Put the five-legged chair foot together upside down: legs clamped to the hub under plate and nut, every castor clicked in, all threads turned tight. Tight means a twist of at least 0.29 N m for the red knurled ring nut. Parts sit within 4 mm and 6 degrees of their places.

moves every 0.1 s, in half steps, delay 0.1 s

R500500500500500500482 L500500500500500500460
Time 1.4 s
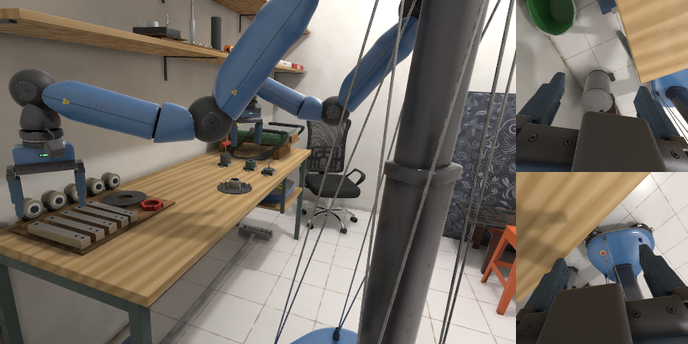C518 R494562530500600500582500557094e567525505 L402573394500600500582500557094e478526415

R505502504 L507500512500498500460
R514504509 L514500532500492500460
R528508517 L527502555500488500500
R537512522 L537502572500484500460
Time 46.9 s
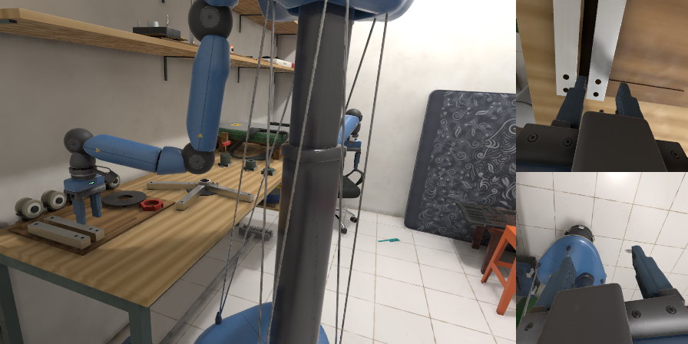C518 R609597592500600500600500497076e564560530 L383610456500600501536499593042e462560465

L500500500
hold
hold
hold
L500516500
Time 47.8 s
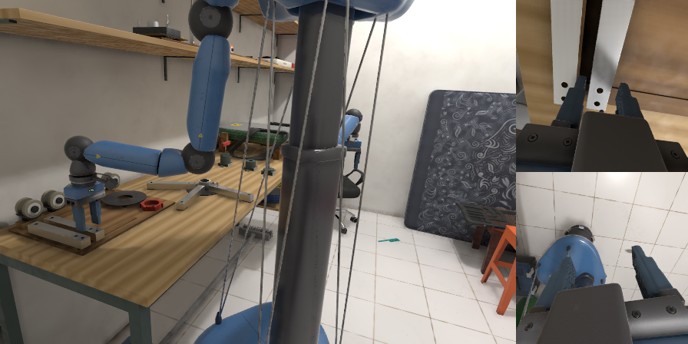C518 R609597592500600500600500497076e564560530 L383616456500600500536500593042e462560465

L500530500
L500516500
L500504500
hold
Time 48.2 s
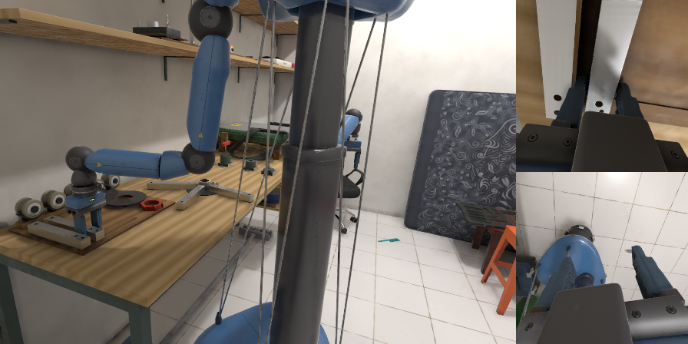C518 R609597592500600500600500497076e564560530 L383622456500600500536500593042e462560465

hold
L500498500500500500460
L500500500500500500460
L500500500500500500460
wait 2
L500500500500500500470
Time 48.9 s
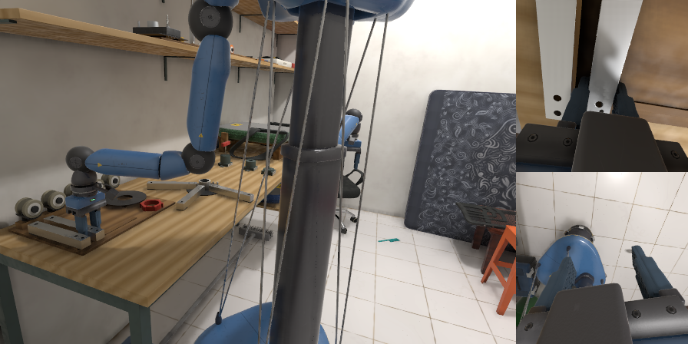C518 R609597592500600500600500497076e564560530 L383622456500600500536500593030e462560465

hold
hold
L500486500
L500464500
L501438504500502500500
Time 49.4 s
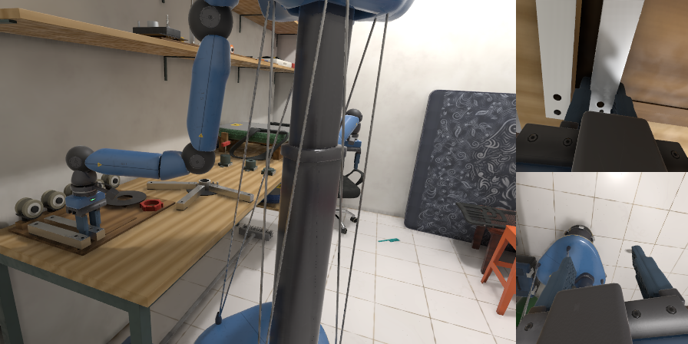C518 R609597592500600500600500497076e564560530 L383621456500600500536500593030e462560465

L507418512500506500500
L522424536501516502500
L544454573501530502500
L559478597500542500500
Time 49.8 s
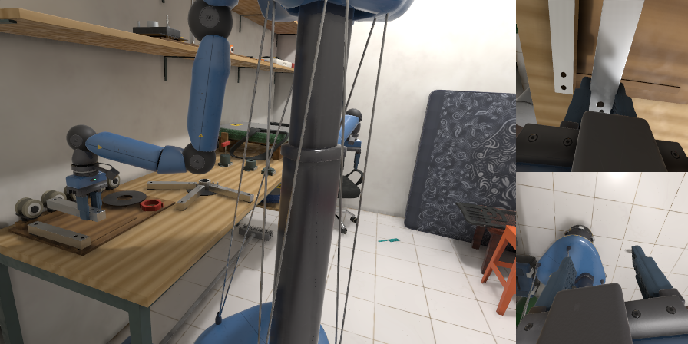C518 R609597592500600500600500497076e564560530 L385606459500600500542500591030e464560466

L564490606500546500500
L563496608501546502500
L563500608503548500500
L563500608503548500500
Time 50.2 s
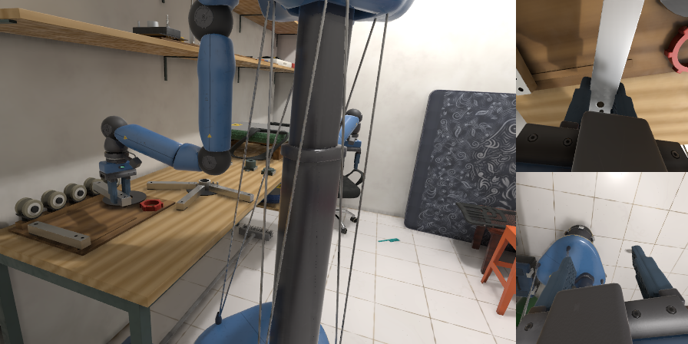C518 R609597592500600500600500497076e564560530 L398603482500600499569501572030e475561465

L563498608503548500500
L563498608503548500500
L565496610502546499500
L565496610502546499500
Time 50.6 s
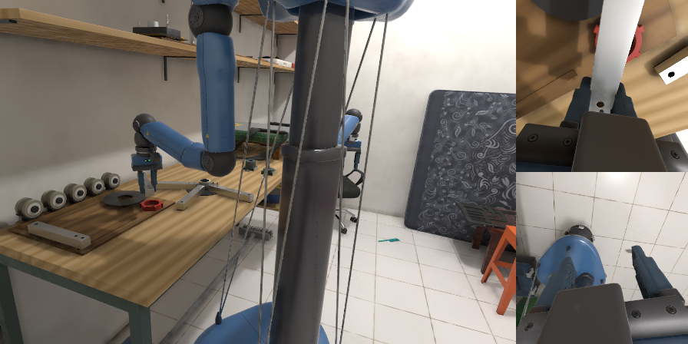C518 R609597592500600500600500497076e564560530 L412603506499600499591501542030e477560462

L565498610504548499500
L565498610504548499500
L565498610502546499500
L565498610502546499500
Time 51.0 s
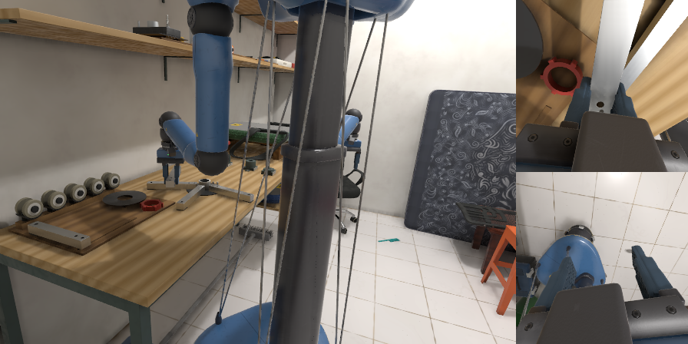C518 R609597592500600500600500497076e564560530 L427603530499600499600501507030e471561465

L565496610504548499500
L564496613504548499500
L564496613502548499500
L566496612502548499500
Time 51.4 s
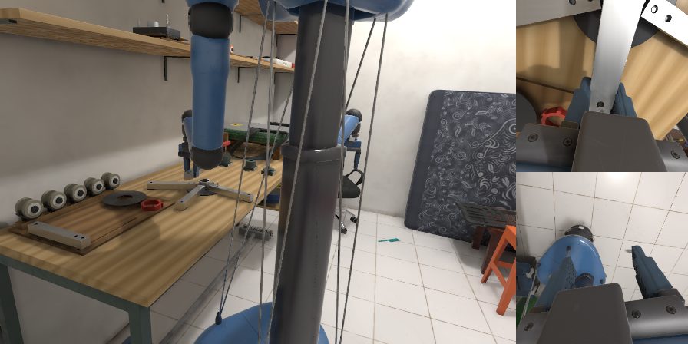C518 R609597592500600500600500497076e564560530 L441603553499600499596500472030e466560479

L566496612503546497500
L563500608503546497500
L561504605504546499500
L549522584504536499500
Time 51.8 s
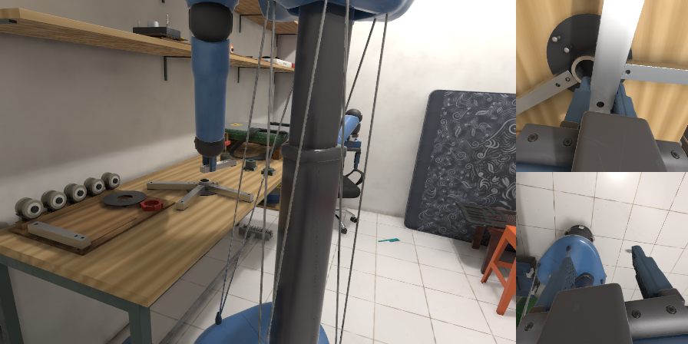C518 R609597592500600500600500497076e564560530 L457603580500600499577499436030e467553504

L529546551502520499500
L511558522502510499500
L501552507
L498536501
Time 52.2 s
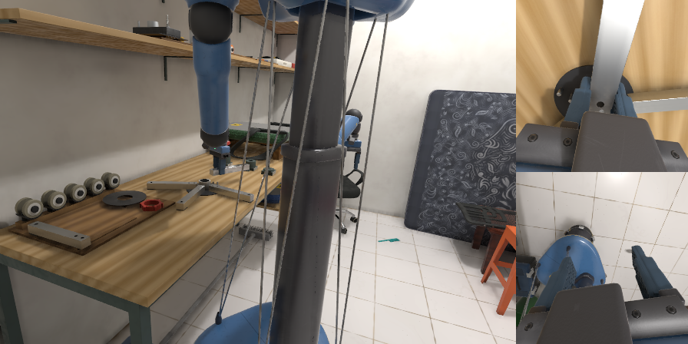C518 R609597592500600500600500497076e564560530 L462612589499600499567499426030e468549510

hold
L500502500
hold
hold
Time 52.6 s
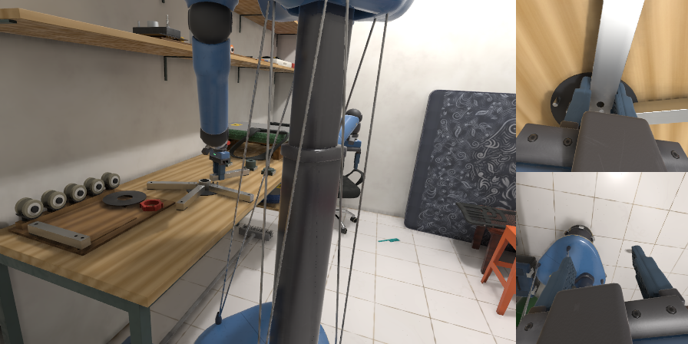C518 R609597592500600500600500497076e564560530 L462617590500600500567500426030e468549510

L500500500502500499500
L500504500
L499508498
L500508500
